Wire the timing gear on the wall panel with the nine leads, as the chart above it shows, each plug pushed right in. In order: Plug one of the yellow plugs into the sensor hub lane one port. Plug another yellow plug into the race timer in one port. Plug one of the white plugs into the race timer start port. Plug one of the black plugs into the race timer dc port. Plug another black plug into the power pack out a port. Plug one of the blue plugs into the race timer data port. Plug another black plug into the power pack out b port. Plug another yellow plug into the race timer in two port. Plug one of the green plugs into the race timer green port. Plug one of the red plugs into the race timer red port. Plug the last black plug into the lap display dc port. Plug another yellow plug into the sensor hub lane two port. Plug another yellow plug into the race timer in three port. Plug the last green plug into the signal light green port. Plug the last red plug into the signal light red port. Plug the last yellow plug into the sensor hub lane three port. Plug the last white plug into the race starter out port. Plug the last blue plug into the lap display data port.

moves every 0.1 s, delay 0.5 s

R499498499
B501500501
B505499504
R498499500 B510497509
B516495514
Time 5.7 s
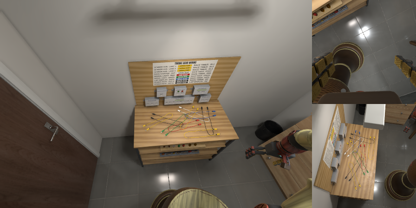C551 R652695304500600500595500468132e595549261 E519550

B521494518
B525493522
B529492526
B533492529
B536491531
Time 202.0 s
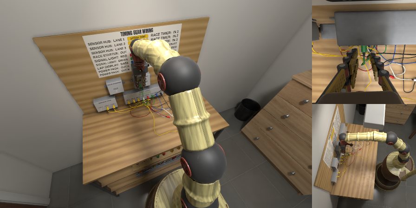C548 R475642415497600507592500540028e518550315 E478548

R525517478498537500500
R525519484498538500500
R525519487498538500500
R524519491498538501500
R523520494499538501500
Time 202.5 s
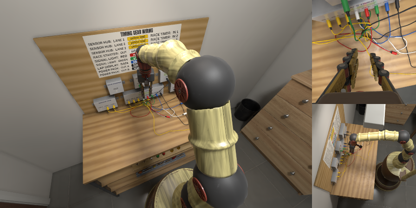C548 R487641395499600507599501511028e526541297 E478548

R523521497499538501500
R523522499499538501500
R523523501499538501500
R522522504499538501500
R522522505500537501500
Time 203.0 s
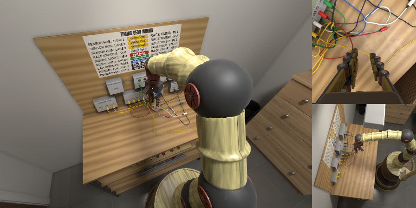C548 R499652386502600504583501444028e529540293 E478548

R521523506500536500500
R518523505500531500500
R515522505501525501500
R510519503501515500500
R505515501
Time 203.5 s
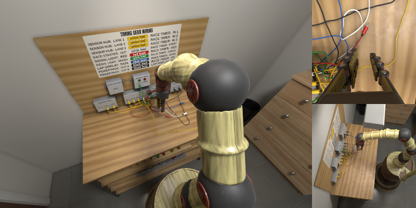C548 R511664387501600500527500404028e531542298 E478548

R501507500501501500500
hold
R500498499
hold
hold
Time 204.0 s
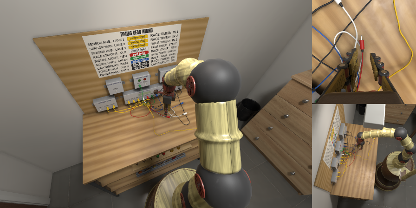C548 R519677389500600499477500403028e533547305 E478548

hold
hold
hold
hold
R501505500500498500494
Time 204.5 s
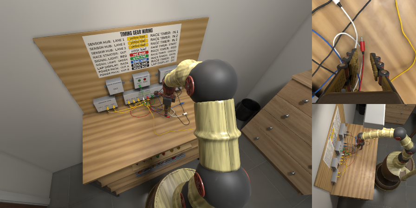C548 R520679390500600500476500403028e533547306 E478548

R502512501500496500500
R502517502
R501517501500498500500
R501515500
R501512499
R501508499
R500505499
hold
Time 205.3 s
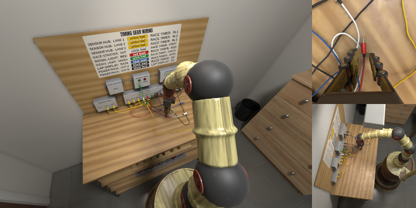C548 R520685391500600500480500402022e532549309 E478548

hold
hold
R500500499500500500478
hold
hold
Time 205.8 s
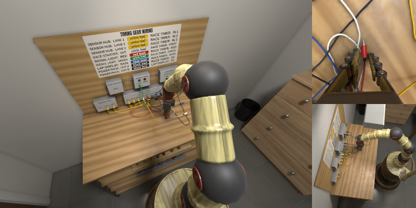C548 R520690391500600500480500402022e532552313 E478548

hold
hold
hold
hold
hold
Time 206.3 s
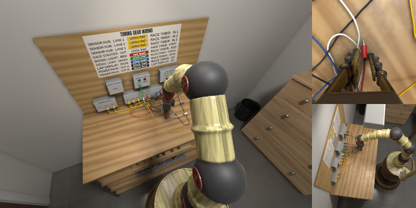C548 R520690391501600500480500402022e532552313 E478548

hold
hold
hold
hold
R501493499
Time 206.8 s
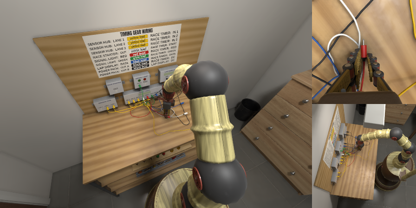C548 R520690391501600500481500402013e532552313 E478548

R500485499
R499474499500499500500
R497467499500496500500
R494461499500486499500
R492460499500476499500
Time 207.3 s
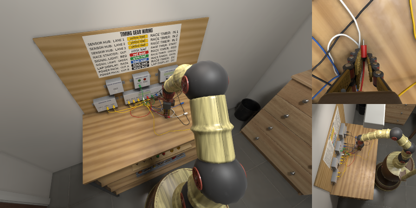C548 R520690391501600500481500402012e532552313 E478548

R491463500499470498500
R491468501499467498500
R490473502500465497500
R490476502501464498500
R491478503501464498500
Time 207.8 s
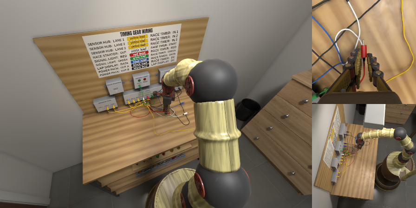C548 R518675390501600501494501400012e532547306 E478548

R490479503501464498500
R489480504502464498500
R489481505502464499500
R488482505502464499500
R488483506502464499500
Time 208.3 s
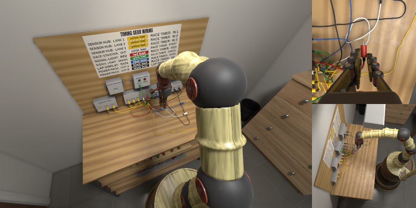C548 R513660391504600503554500416012e531543299 E478548

R487484508502464500500
R485485510502464500500
R483485513503465500500
R480485517503467501500
R476486524502475501500
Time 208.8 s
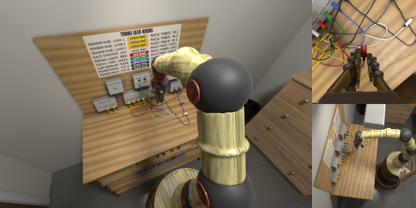C548 R507651394504600509595500468012e531541295 E478548

R473491531501484501500
R475498533500492500500
R482503529
R489504521501500501500
R494502513
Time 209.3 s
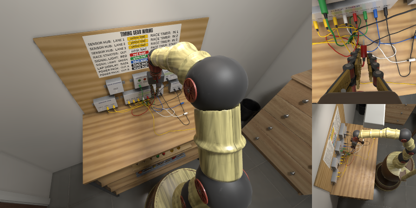C548 R497644402496599513596500530012e529540297 E478548

R499500505
R501500501
hold
hold
hold
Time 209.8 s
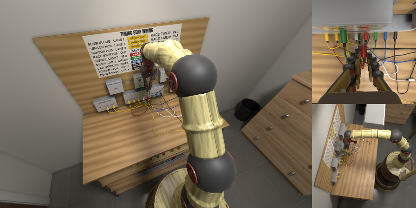C548 R487644416495599512592500539012e524547310 E478548

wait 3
R502498499
hold
R501498499
hold
R500498500
R500498503500499500500
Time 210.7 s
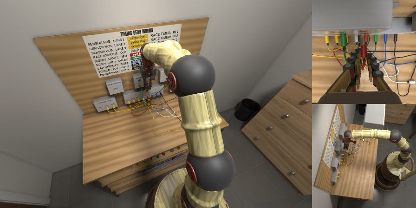C548 R486645417494599513592500539012e523548312 E478548

R500498504
R499498505500499500500
R499498504
R499498504
R499498504501500500500
R499498505
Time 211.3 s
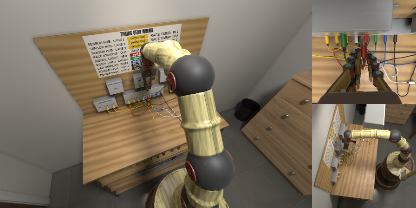C548 R486645418494599513592500540012e523548313 E478548

R499498505
hold
R499498502
hold
hold
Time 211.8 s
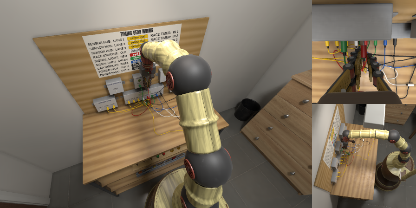C548 R485645421494599513592500540012e522549315 E478548

R499498502
R499497503502500501500
R498497504
R498497506502499501500
R497496507
R497496508503500501500
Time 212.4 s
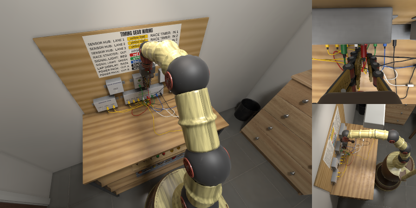C548 R484645422495599513592500540012e521550316 E478548

R496496508
hold
hold
R499497502501500501500
R500498500500500500516
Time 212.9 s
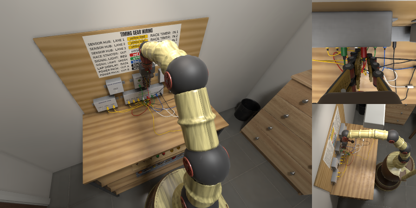C548 R484645424494599514591500541012e521551318 E478548

R500498499
hold
hold
hold
hold
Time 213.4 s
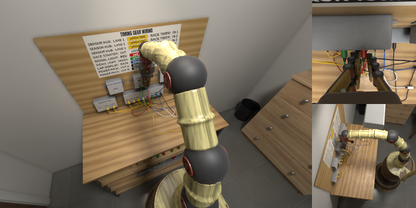C548 R483645424495599514592499540012e520551318 E478548

hold
hold
hold
hold
R503494495
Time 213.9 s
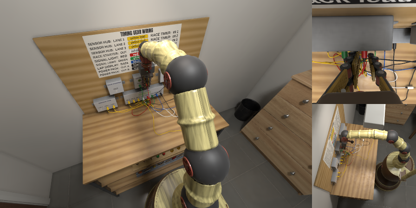C548 R484645424495599514592499540024e521551317 E478548

R505490490
R509486481
R513486473
R519487464500502500500
R524492458500504500500
R529498457500509500500
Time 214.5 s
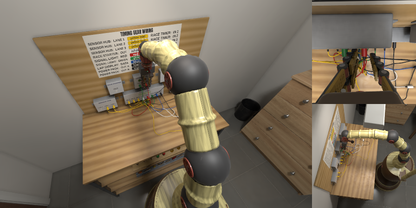C548 R484644422495599514592499540028e521550316 E478548

R533504459499514500500
R536509463499517500500
R539512467499519500500
R541514470499521500500
R542514473499522500500
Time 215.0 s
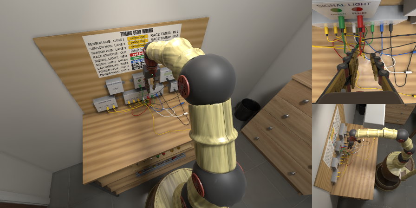C548 R493639406495599516593499536028e527542301 E478548

R543516476500522500500
R544516478500522499500
R546517480500522499500
R546517482500522499500
R546518483500522499500
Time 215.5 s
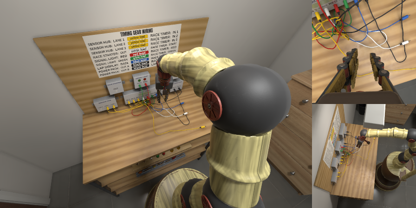C548 R513645388500599516600500503028e535537284 E478548

R546518484500521499500
R547517486500521499500
R548518487500521499500
R548518488500521499500
R548518489500521499500
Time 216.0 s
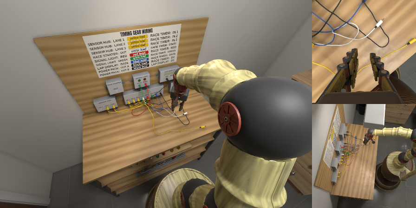C548 R536655378506599516593500463028e539537275 E478548

R547519489500521499500
R544520491500519499500
R538519493500516499500
R530518494500512498500
R518515496500506498500
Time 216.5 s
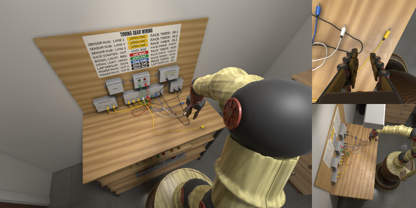C548 R561665371511599512572501430028e541538276 E478548

R509511499
R502506499
R500501499
hold
hold
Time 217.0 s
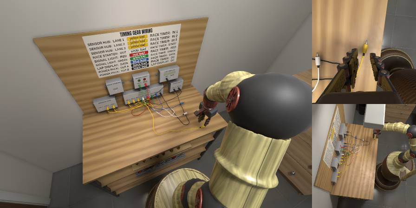C548 R580676367515599508549500413028e546541284 E478548

hold
hold
R499499500
hold
hold
hold
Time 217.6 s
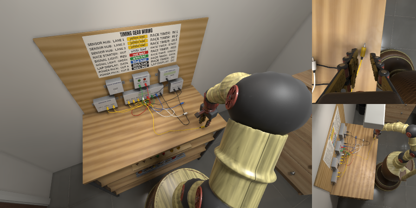C548 R582679367516598508549500413028e547542286 E478548

R497501499500506500494
R495504499500511500500
R494511500500516500500
R493516500501517501500
R495522499501511501500
R498522499500504500500
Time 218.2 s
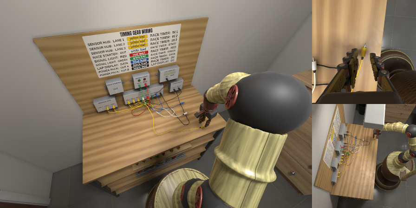C548 R582679367516598508549500413028e547542286 E478548

R500515499500501500500
R500507499
R500502498
R499500498501500500478
hold
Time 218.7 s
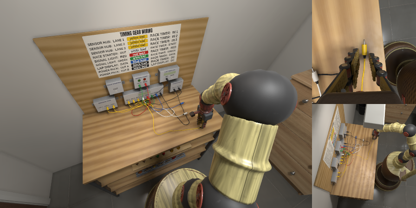C548 R579686368516599505527500404022e548545292 E478548

hold
hold
hold
hold
hold
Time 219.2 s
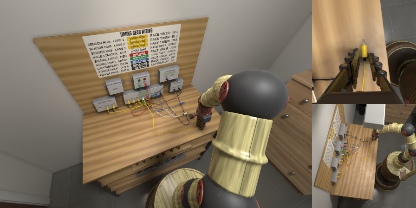C548 R579691368516599505526500403022e549546295 E478548

hold
hold
R500499499
hold
hold
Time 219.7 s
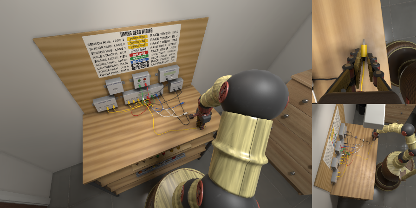C548 R579691368516599505526501403013e549546295 E478548

R500493499
R498485499
R491475499500498500500
R482469499500495500500
R468469500500489500500
R456473500499484500500
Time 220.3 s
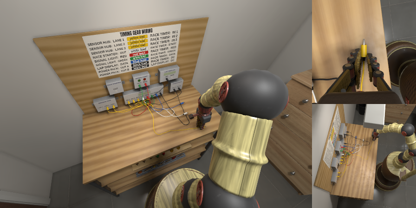C548 R579691367516599505526500403012e549546295 E478548

R448479500499481500500
R445483501500480501500
R445487500500480501500
R445488500500481501500
R444490500499481502500
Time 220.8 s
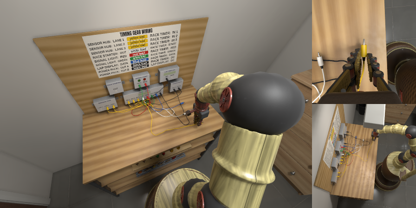C548 R569678368517598507537500407012e544542286 E478548

R443491501499481502500
R444492502500482502500
R444493501500482501500
R443494501500482501500
R443495502499482502500
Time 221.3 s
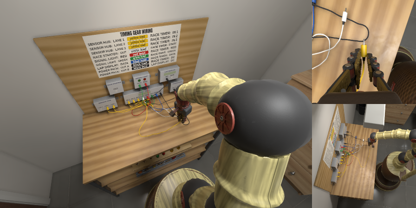C548 R541670368515598512566499425012e539539277 E478548

R443496502499483502500
R444496502500483502500
R444496502500483501500
R444496502500483501500
R443498503500483502500
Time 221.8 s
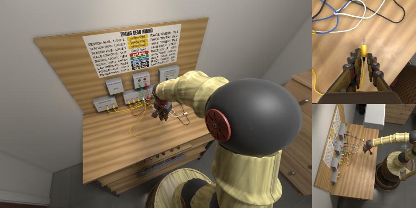C548 R511667369510598516587499451012e535539277 E478548

R443499503500483502500
R444498503500484501500
R444498504500484501500
R444500504500484502500
R444501505500484502500
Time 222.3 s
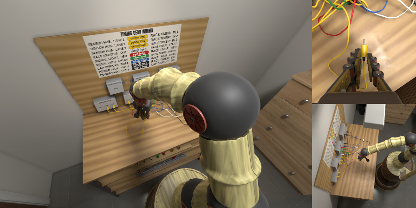C548 R481665370505598517598499480012e527540283 E478548

R444502505500484501500
R444502506500485501500
R444504507500486501500
R444505508500486501500
R446508510500488502500
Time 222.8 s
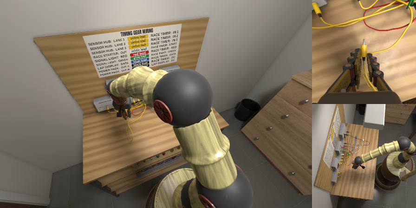C548 R451666372499598517600499509012e514544291 E478548

R449511512500491502500
R459515514
R469518515
R482516513
R492511510501500501500
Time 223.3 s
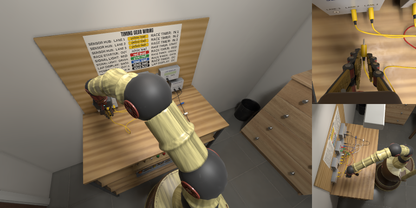C548 R421668375495599516594499535012e498552300 E478548

R499506505
hold
hold
hold
hold
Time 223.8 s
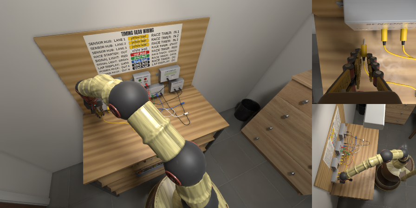C548 R405676382494599515592500540012e484564309 E478548

hold
R502498500
hold
R502498500
hold
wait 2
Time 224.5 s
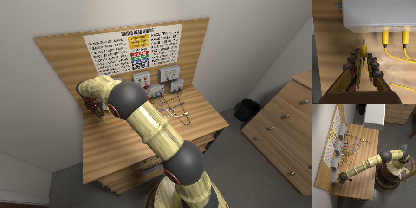C548 R404678383493598516592500540012e483566310 E478548

R501498502500499500500
R501498504499498500500
R500499505499498500500
R500499505
R499498504
R499497504
R499497505
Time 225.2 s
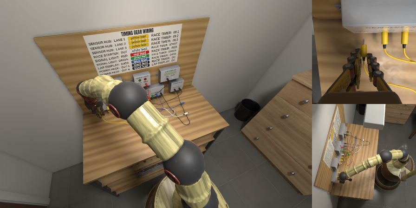C548 R404678384493598516592500540012e483566310 E478548

R499497505
R499498505
hold
hold
hold
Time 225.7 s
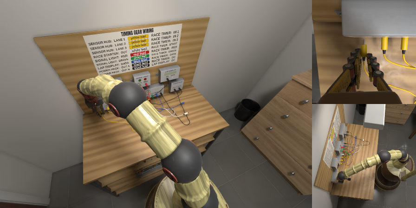C548 R403678386493599515591500542012e482568312 E478548

R499497503
R498497505502499501500
R498497506
R498496506
R497496508502500501500
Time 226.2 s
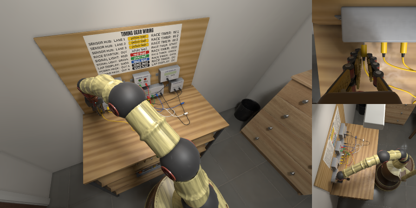C548 R403678388493599514591500542012e481569314 E478548

R497496508
R498496507
hold
hold
R499497502501500501500
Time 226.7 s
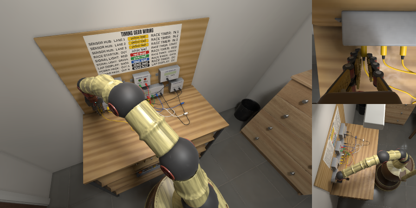C548 R402678390494599514591500542012e480570315 E478548

R500498500500500500516
hold
hold
R501498500
hold
hold
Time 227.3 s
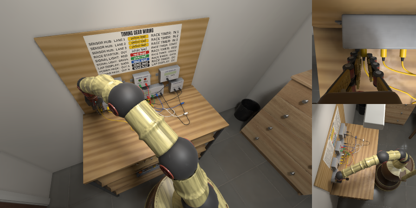C548 R402678391494599515591499542012e480571316 E478548

hold
hold
R501498499
hold
hold
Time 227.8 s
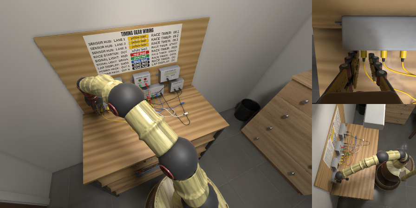C548 R402678390494599515591499542026e480570315 E478548

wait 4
R502492497
R504485494
R507475490
R512470486
R523468484500501500500
R536471484499504500500
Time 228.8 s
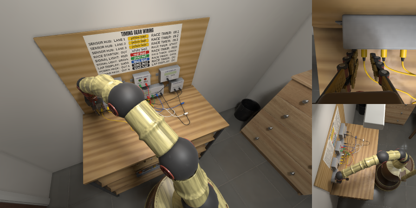C548 R402678390494599515591499542028e480570315 E478548

R546479487499509500500
R552487491498513499500
R554494494497516499500
R555497496497517499500
R555499498498517499500
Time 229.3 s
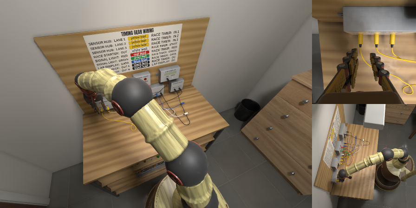C548 R409665384494599515591499541028e487561309 E478548

R556499500498518499500
R556501501497518499500
R555501502497517499500
R555503503498517499500
R555503504498517499500
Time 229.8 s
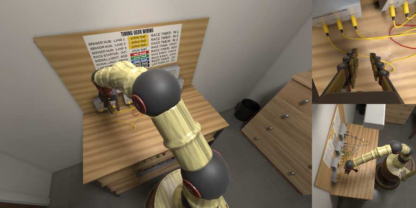C548 R436660380497599514599501517028e502550301 E478548

R555503505498517499500
R555503505498517500500
R555504505499516500500
R555505506499516500500
R554505507498516500500
